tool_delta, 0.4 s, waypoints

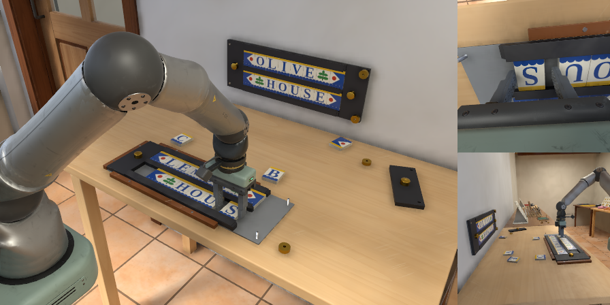R 4 631 758, 0 100 0, -81 0 58, 56. Base. Camera 1512, 0 53 85, 100 0 0

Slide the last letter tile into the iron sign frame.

R474526450500500475501
